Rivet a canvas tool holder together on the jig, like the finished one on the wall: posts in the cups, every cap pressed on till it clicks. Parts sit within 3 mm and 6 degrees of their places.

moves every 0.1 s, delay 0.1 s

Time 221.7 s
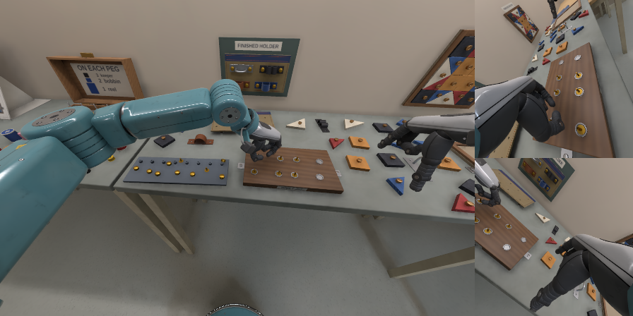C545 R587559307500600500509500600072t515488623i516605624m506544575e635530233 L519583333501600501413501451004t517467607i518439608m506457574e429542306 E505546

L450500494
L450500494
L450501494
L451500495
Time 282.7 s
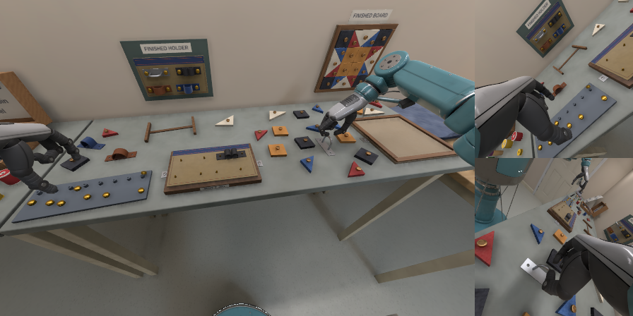C545 R579581358500600500401500485008t518530606i518563607m506543575e607535296 L412560302500600500516500401047t515495624i516411625m506456574e368531226 E491546

R500507500
hold
hold
Rt500503500i500498500
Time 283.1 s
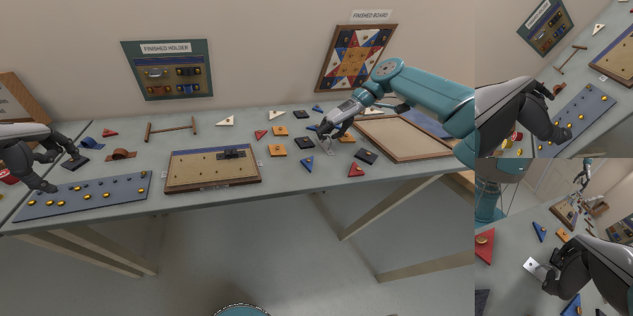C545 R579584357500600500401500485008t518530606i518563607m506543575e607537295 L412560302500600500516500401047t515495624i516411625m506456574e368531226 E491546

Rt500505500i500496500
Ri500496500
Ri500496500
Ri500496500
Rt500501500i501496500
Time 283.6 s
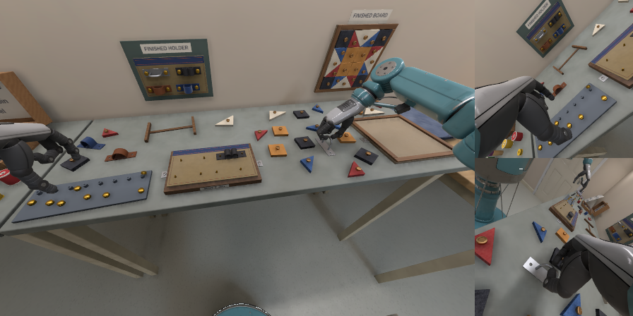C545 R579584357500600500401500485002t518535606i518559607m506543575e607537295 L412560302500600500516500401047t515495624i516411625m506456574e368531226 E491546

Rt500497500i501495500
Ri501495500
Ri500495500
Rt500502499i500499499
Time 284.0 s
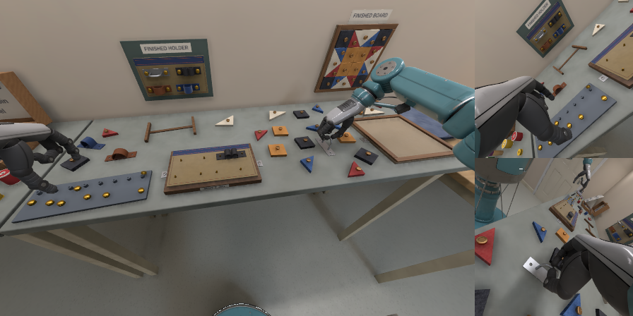C545 R579584357500600500401500485000t518533606i519554608m506543575e607537295 L412560302500600500516500401047t515495624i516411625m506456574e368531226 E491546

Rt501507497i501497497m500500498
Rt501512495i501493495m500500497
Rt501513494i502490494m500500497
Rm500500497
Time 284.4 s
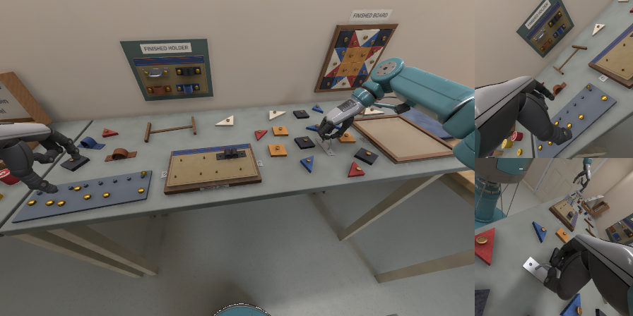C545 R579584357500600500401500485000t518536605i519552607m506543573e607537295 L412560302500600500516500401047t515495624i516411625m506456574e368531226 E491546

Ri502489493m500500497
Rt501512493m500500497
Rm500500497
R500499500m500500497
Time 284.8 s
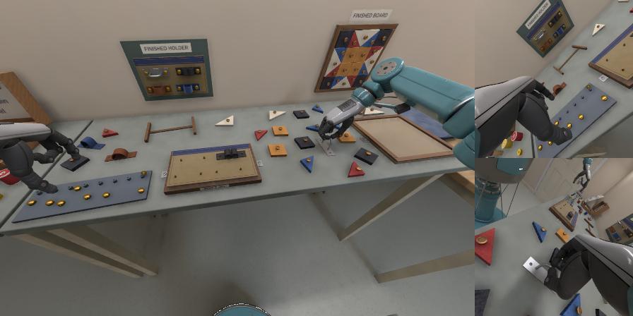C545 R579584357500600500401500485000t518536606i520552607m507544569e607537295 L412560302500600500516500401047t515495624i516411625m506456574e368531226 E491546

R500491500
R500479500m500500497
R497465499
R490458498500502500500
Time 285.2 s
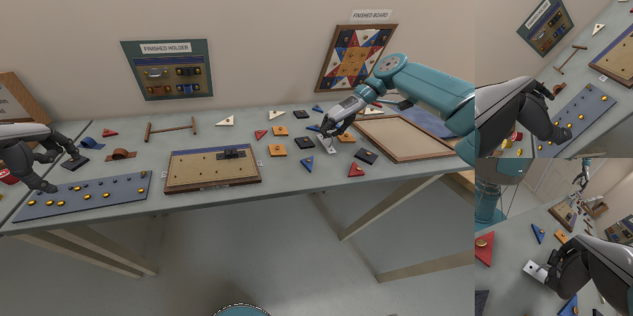C545 R579580357500600500401500485000t518537605i520552607m507544566e607535295 L412560302500600500516500401047t515495624i516411625m506456574e368531226 E491546

R475467496500510499500t501511494m500501498
R460482493500518500500e515492488
R451492490500521501500e516495486
R447497489499522501500e510496490
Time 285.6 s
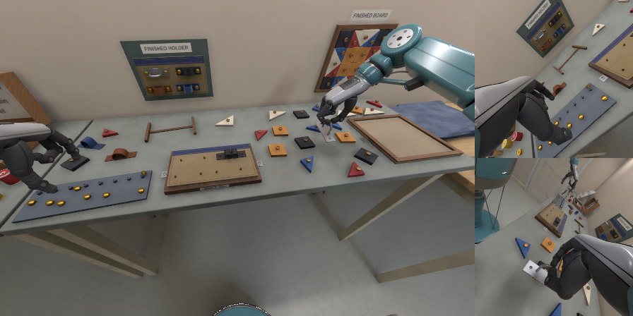C545 R569567356501600500400501498000t518537605i520552607m507544563e610530293 L412560302500600500516500401047t515495624i516411625m506456574e368531226 E491546

R447500490499522501500e504498496
R447501490500521502500e501495498
R447501490500521502500
R447500490500521501500
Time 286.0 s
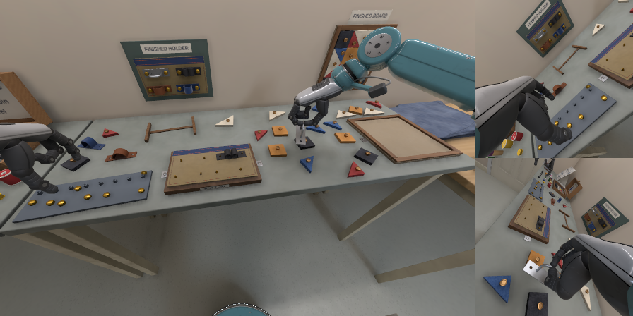C545 R547567351500600499404500529000t518537605i520552607m507545563e612529291 L412560302500600500516500401047t515495624i516411625m506456574e368531226 E491546

R447500490500521501500
R447500491500521501500
R447500490499521501500e472482516
R448499490499522501500e468480516
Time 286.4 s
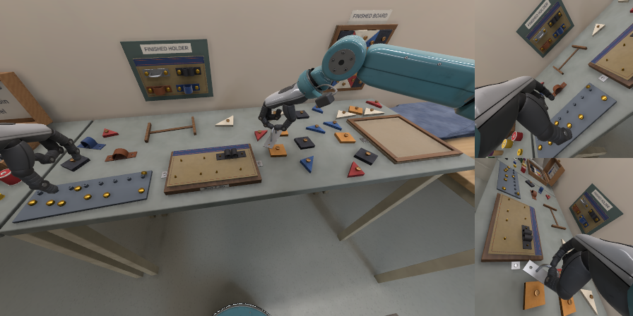C545 R525567347499600499417500556000t518537605i520552607m507545563e606524295 L412560302500600500516500401047t515495624i516411625m506456574e368531226 E491546

R448499490500522501500e460480517
R448500490500522501500e454483517
R448499490500521502500e449485515
R448500490500521501500e443486512
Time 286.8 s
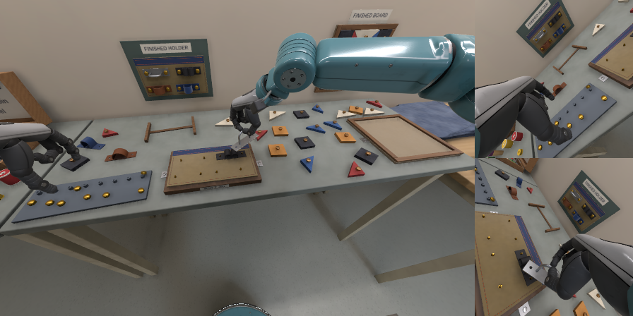C545 R505567343498600499436500577000t518537605i520552607m507545563e589516302 L412560302500600500516500401047t515495624i516411625m506456574e368531226 E491546

R448499490500521501500e440488508
R448500490499522501500e437492504
R449502491499522501500e437496499
R454506491500520501500e439499495
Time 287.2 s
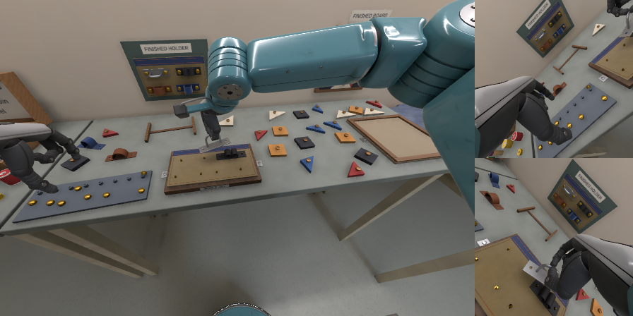C545 R481567339497600499466500594000t518537605i520552607m507545563e564511306 L412560302500600500516500401047t515495624i516411625m506456574e368531226 E491546

R469511493501513501500
R486515497
R497511500
hold
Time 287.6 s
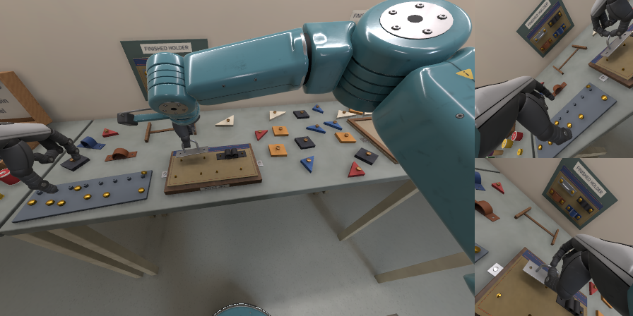C545 R467571336496600499485500599000t518537605i520552607m507545563e546512305 L412560302500600500516500401047t515495624i516411625m506456574e368531226 E491546

hold
hold
hold
hold
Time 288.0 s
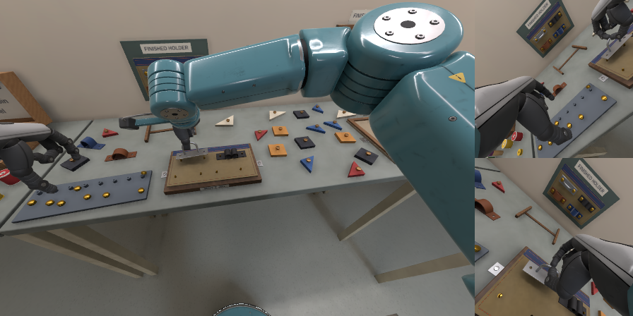C545 R467572336495600500485500599000t518537605i520552607m507545563e545513305 L412560302500600500516500401047t515495624i516411625m506456574e368531226 E491546

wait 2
R501503499502501503500t502511495i502488492
R501506498504502506500
R500507498503502506500
R500507499502502504500
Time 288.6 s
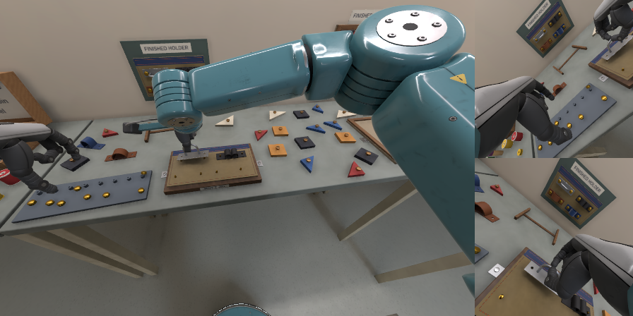C545 R467574335490599503487495599000t518537606i519552608m507545563e547513305 L412560302500600500516500401047t515495624i516411625m506456574e368531226 E491546

R500507499
R500507500
R500504500
R500503500500500500500
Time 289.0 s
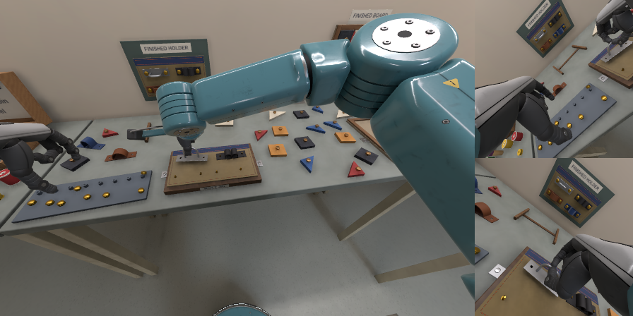C545 R467576335488599505488494599000t518537606i519552608m507545563e548515306 L412560302500600500516500401047t515495624i516411625m506456574e368531226 E491546

hold
hold
hold
R500498499
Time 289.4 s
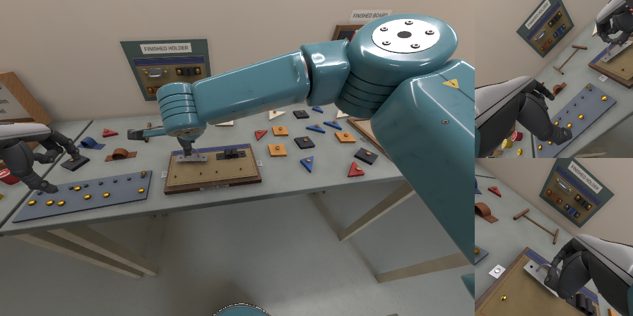C545 R467576335487599505488493599000t518537606i519552608m507545563e548515306 L412560302500600500516500401047t515495624i516411625m506456574e368531226 E491546

R500494500
R500490500
R500490500
R500493500
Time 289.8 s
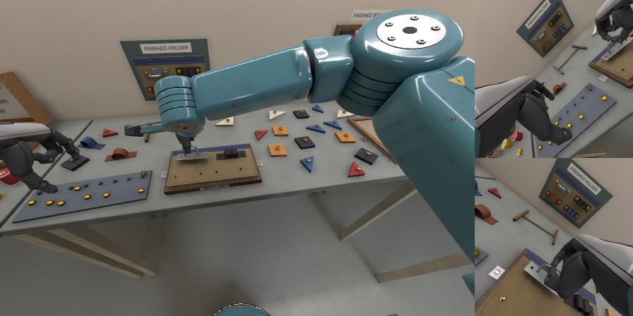C545 R467573335488599505488494599000t518537606i519552608m507545563e548514306 L412560302500600500516500401047t515495624i516411625m506456574e368531226 E491546

hold
hold
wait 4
R500503499501497503500
R501505499501493505500
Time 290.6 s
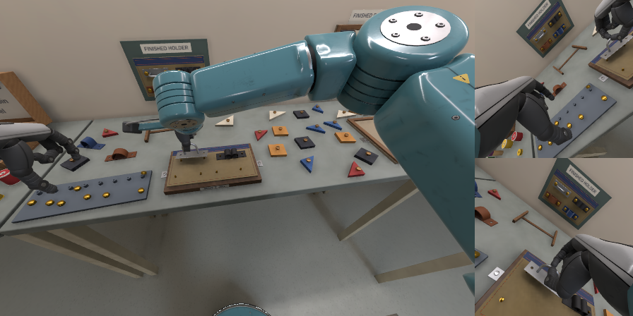C545 R466572335487599505488494599000t518537606i519552608m507545563e548513306 L412560302500600500516500401047t515495624i516411625m506456574e368531226 E491546

R501506499500493504500
R500506499500495503500e509503502
R500507499500497502500e504502501
R500507500
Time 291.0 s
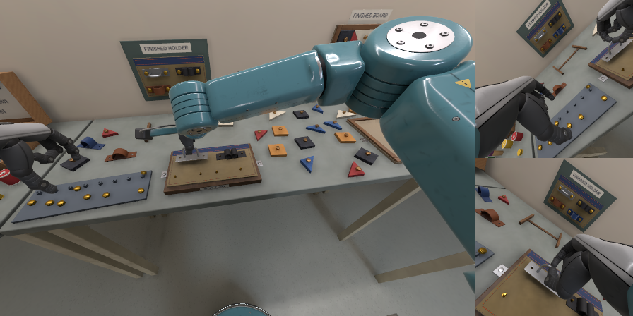C545 R466575335481598504480492598000t518537606i519552608m507545563e553515307 L412560302500600500516500401047t515495624i516411625m506456574e368531226 E491546

R500505500
hold
hold
Rt501510495i503488490
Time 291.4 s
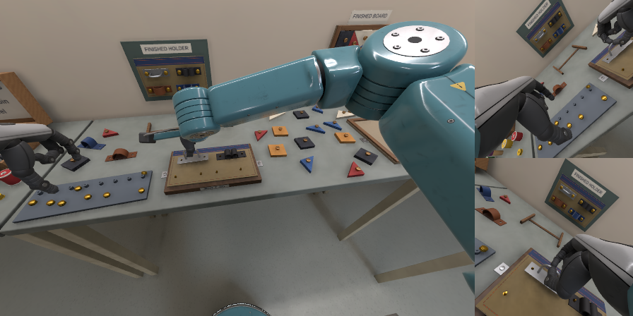C545 R466577335481598504479492597000t518537606i519552608m507545563e553516307 L412560302500600500516500401047t515495624i516411625m506456574e368531226 E491546

hold
R501502500
Rt500508496i502491493
R500502501t500503499i501497498
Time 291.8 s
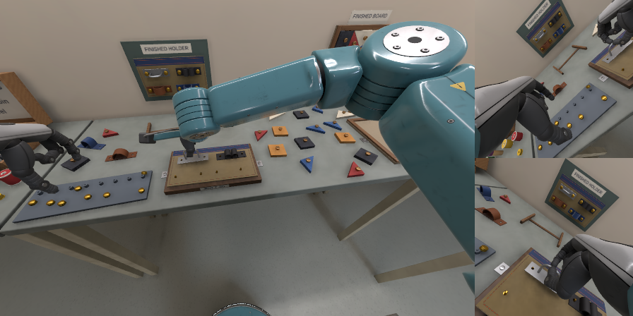C545 R466577335481598504479492597000t518537606i519552608m507545563e553516308 L412560302500600500516500401047t515495624i516411625m506456574e368531226 E491546

R500502501t500499500i500501500
Rt500498500
R501502500t500497500i500502500
Ri499503500
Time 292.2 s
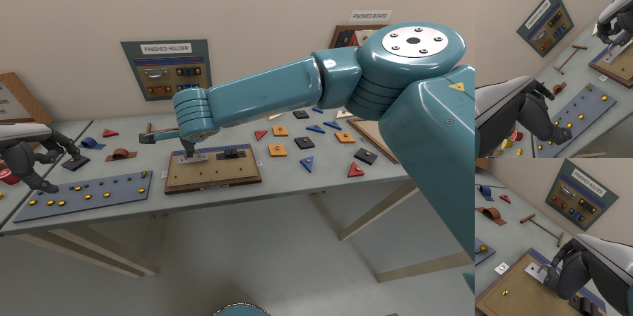C545 R466577335481598504479492597000t519536606i519553608m507545563e553517308 L412560302500600500516500401047t515495624i516411625m506456574e368531226 E491546

Rt500495501i499507500m500500502
Rt499496501m500499506
Rt499499500m500498507
Rt499502500m500499507
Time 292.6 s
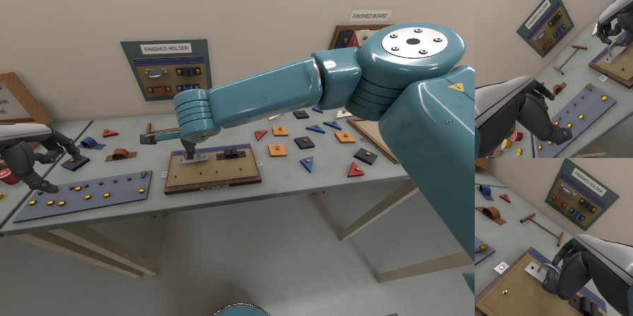C545 R467578335481598504479492597005t518531606i518560608m507544567e553517308 L412560302500600500516500401047t515495624i516411625m506456574e368531226 E491546

Rm500500505
Rm500501504
hold
hold
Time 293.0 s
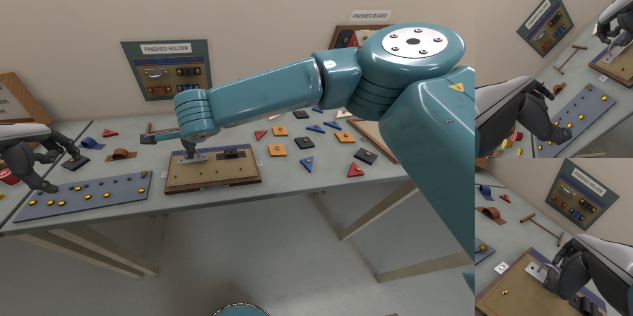C545 R466578335481598504479492597003t518533606i518561608m507544574e553517308 L412560302500600500516500401047t515495624i516411625m506456574e368531226 E491546

Rt500504500i500495500
hold
hold
Rt500502500i501495500
Ri501495500
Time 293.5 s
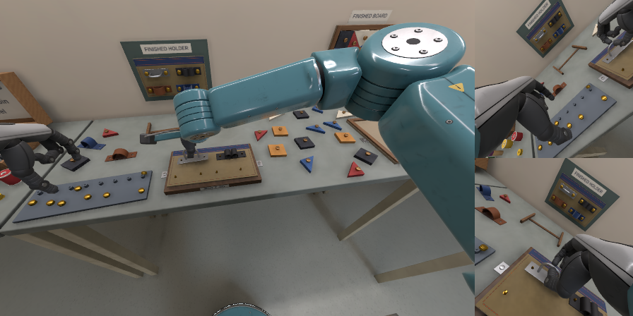C545 R466578335481598504479492597000t518537606i519556608m507544574e553517308 L412560302500600500516500401047t515495624i516411625m506456574e368531226 E491546

Rt500498500i500499500
Rt501503497i501497497m500500499
Rt501510494i502491494m500500497
Rt501514493i502488493
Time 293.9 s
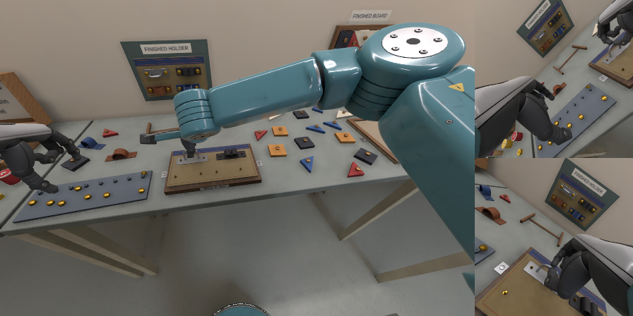C545 R467578335481598504479492597000t518536606i519554608m507544574e553517308 L412560302500600500516500401047t515495624i516411625m506456574e368531226 E491546

Rt501513493m500500497
Rm500500497
Rm500500497
Ri502488492m500500497
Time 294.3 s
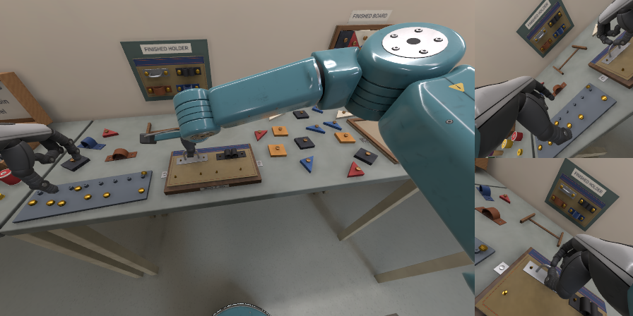C545 R466578335481598504479492598000t518537607i520553608m507544570e553517308 L412560302500600500516500401047t515495624i516411625m506456574e368531226 E491546

Rm500500497
hold
Rm500500497
hold
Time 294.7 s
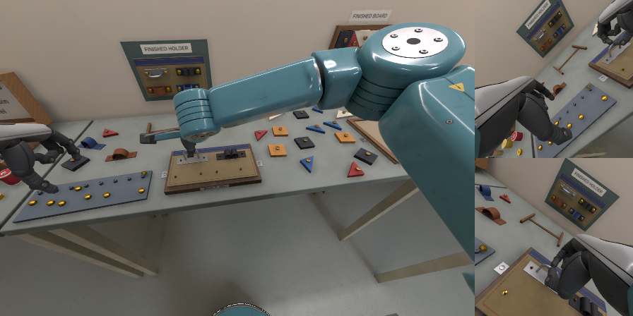C545 R466578335481598504479492597000t517537607i519554608m507544566e553517308 L412560302500600500516500401047t515495624i516411625m506456574e368531226 E491546

R500500500
R500500500500501500500m500501498
R501499501499502500500
R501499501498502500500
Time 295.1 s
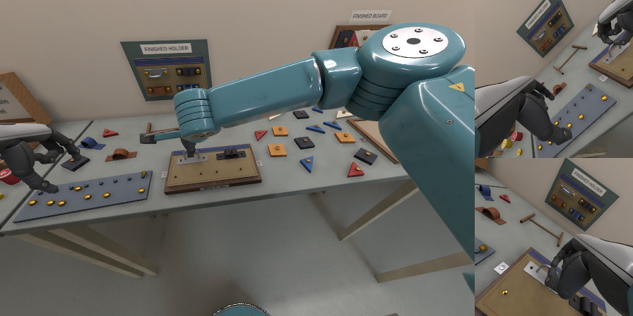C545 R467577335481598504480492598000t517537607i519554608m507544564e553517308 L412560302500600500516500401047t515495624i516411625m506456574e368531226 E491546

hold
R500500500500501500500
hold
hold
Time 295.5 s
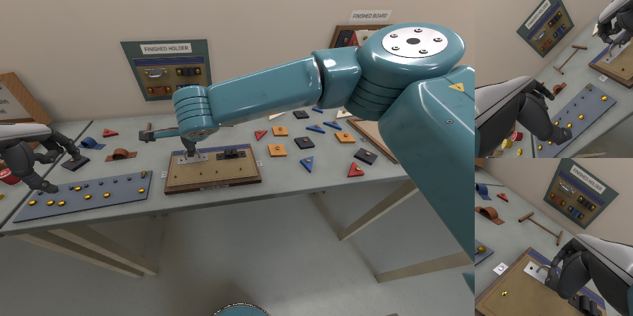C545 R467577335481598503482494598000t517537607i519553608m507545563e553517308 L412560302500600500516500401047t515495624i516411625m506456574e368531226 E491546

hold
R501500500500502500500
R501500500500504500500t502510494i502491494
R500500500t501504498i501497498
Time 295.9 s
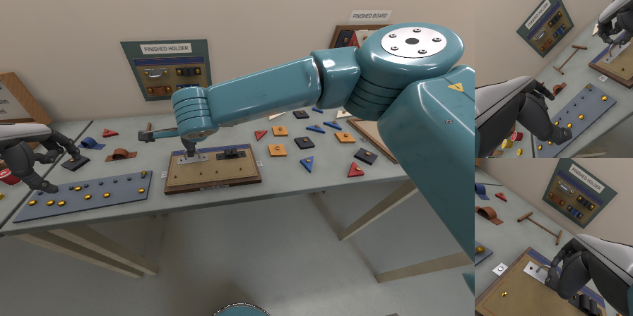C545 R467577335481598503484494599000t517537607i519553608m507545563e553517307 L412560302500600500516500401047t515495624i516411625m506456574e368531226 E491546

R500500500500502500500t500499500i500501500
R500500500t500498500
Rt500497500i499502500
Rt500497500i499504500m500500501
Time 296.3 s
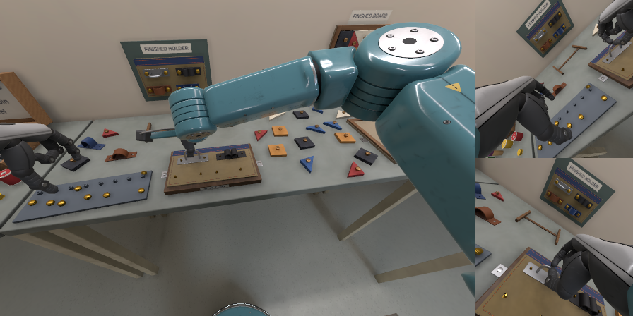C545 R467577335481598504487494599000t517536607i519554608m507545563e552517307 L412560302500600500516500401047t515495624i516411625m506456574e368531226 E491546

Rt500497500i499506500m500499505
Rm500498507
Rt501499500m500498508
Rm499500506
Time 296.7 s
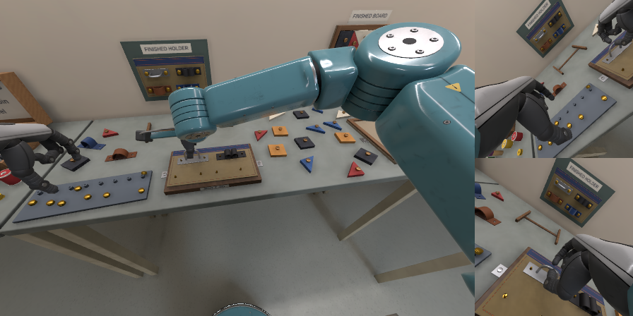C545 R467577335481598504487494599004t517533607i518560608m507543568e552517307 L412560302500600500516500401047t515495624i516411625m506456574e368531226 E491546

Rm500500502
Rm500500502
Rm500500502
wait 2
R505493500m500501501 L494503507500501500500t500497496i499505491
R513487499500500499500 L487507516500503500500t500492489i500511483
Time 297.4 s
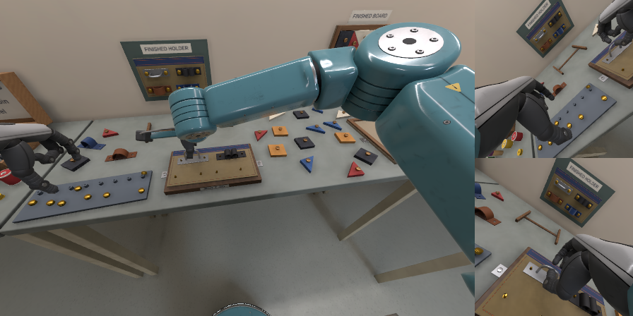C545 R467577335481598504487494599004t518533607i518561608m506543574e552517307 L412560302500600500516500401047t515495624i516411625m506456574e368531226 E491546

R529487498500500498500e528486498 L480510527500504500500t501489484i501511484
R543491496499499497500e539487497 L474513534500505500500t501490487i502510491
R551492496499499497500e547489495 L471515538500506500500t501491492i501503497
R553492496499500497500 L470515539501506500500t500498497i500504500
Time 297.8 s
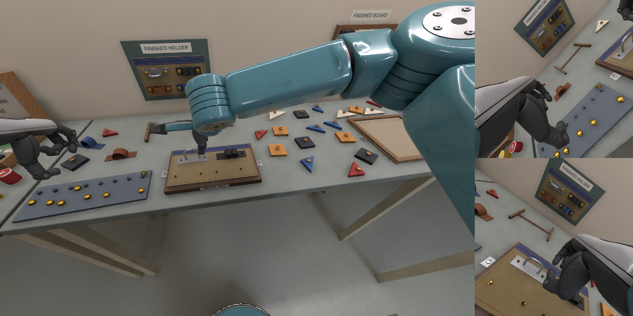C545 R478572334483599504486494599004t518533607i518561608m506544574e562512306 L404564312500600499510499401029t516484609i516424608m506456574e368533228 E491546

R553493496499500497500 L470516539501506500500t500498499i499500500
R553492496499500497500 L470516540501506501500i500502500m500500499
R553492495499500496500e547495482 L470516540501507501500m499500500
R553492496499500496500 L469516540501507500500
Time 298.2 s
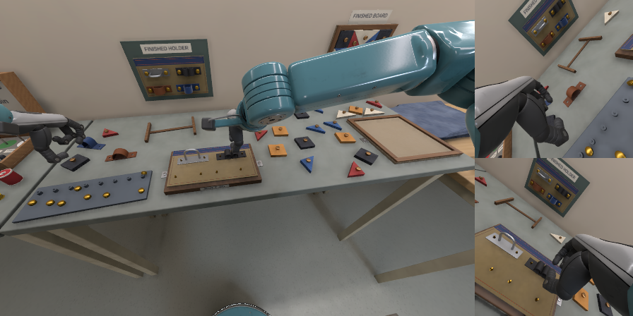C545 R501569332487599503485495599004t518533607i518561608m506544574e584510302 L392571329500600499501499400024t516480606i516427608m506456574e370535236 E491546

R553493496499500496500 L469516539501506500500t500498499i500503499m500500498
R553493496499500497500 L470516539501506501500t500501500i500501500m501500500
R550493496499500497500 L472513538501506501500t500499500i500499500
R547493496499500497500e537507470 L474512535501505500500m500500501
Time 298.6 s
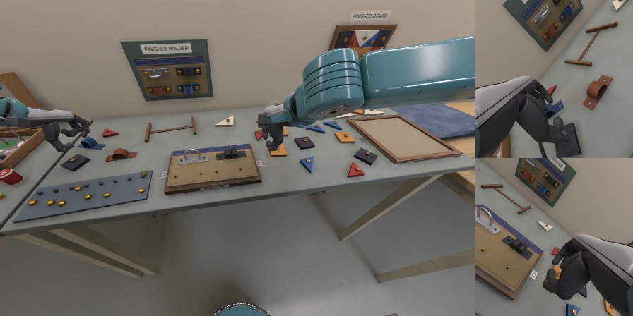C545 R524566331492600502485497599004t518533607i518561608m506544574e604511292 L378578345500600500492500400021t516479606i517429607m506456573e375537250 E491546

R548493496499500497500 L479511528500504500500
R550492496499500497500 L485508521500503501500
R552492496499500496500 L492503513501502501500
R551492496499500496500
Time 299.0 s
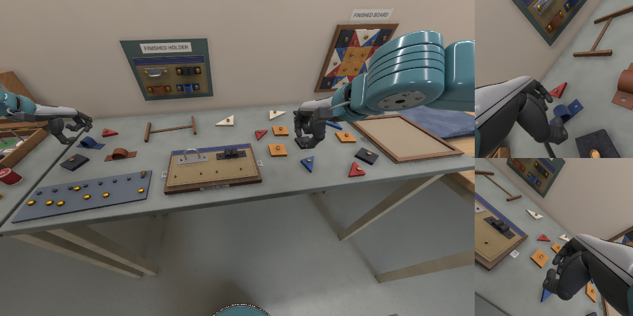C545 R545562329495600501485498599004t518533607i518561608m506544574e620516278 L369582357500600500485500401022t516478606i517427607m506456574e387538267 E491546

R542494496499500497500
R530496498499500498500
R516498499
R506499500
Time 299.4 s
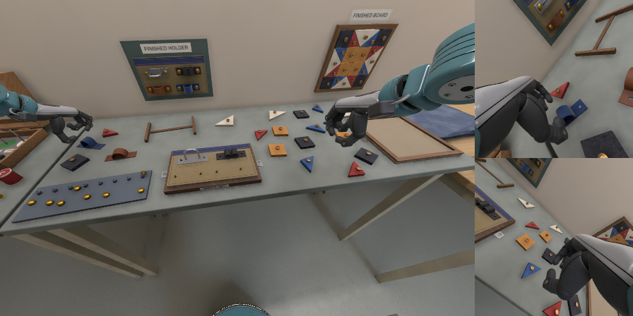C545 R563560327499600500484500599004t518533607i518561608m506544574e630524266 L368582358500600500484500401022t516478606i517427607m506456574e388538269 E491546

hold
hold
L501505499500499500500
L502509498
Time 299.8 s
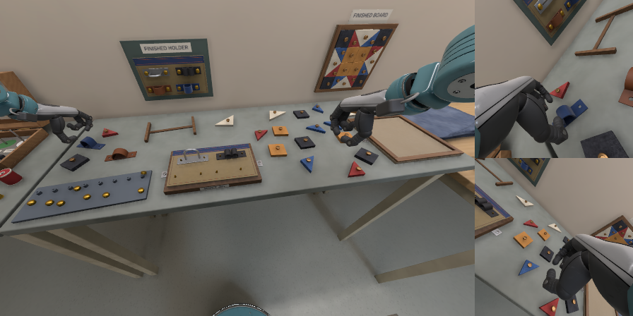C545 R565560327500600500485500599004t518533607i518561608m506544574e630525265 L368582358500600500485500401022t516478606i517427607m506456574e388538269 E491546

L501510498
L501508499
hold
hold
